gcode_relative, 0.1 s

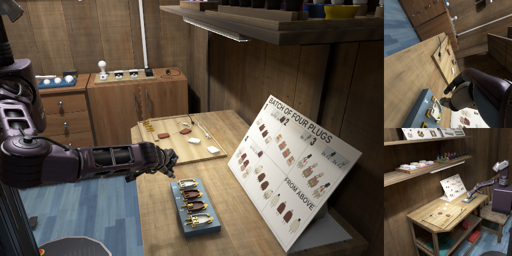R 481 -309 76, 51 4 -86, 21 96 17, 3, tips 12 28 105, 13 50 106, 6 37 63, -8 34 56, -18 33 50. Base. Camera 270 -1044 587, 33 85 -42, 93 -37 -2

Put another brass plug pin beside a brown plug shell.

G91 G1 X1.9 Y30.0 Z-0.9 A0.0 B0.0 C0.0 S2.2
